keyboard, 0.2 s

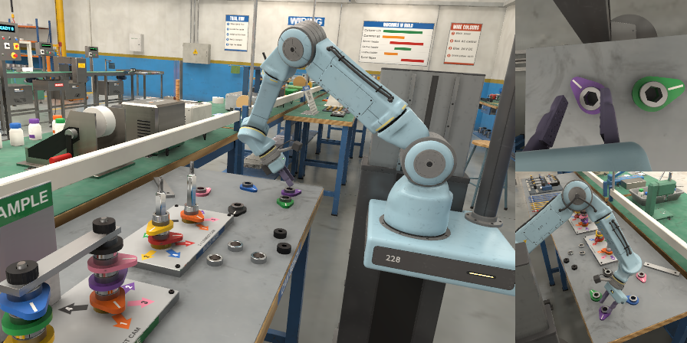R 123 358 1161, 64 77 -8, -13 0 -99, 47. Camera 404, 2 27 96, 100 -6 0

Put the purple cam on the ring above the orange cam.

> a1 f13 s1
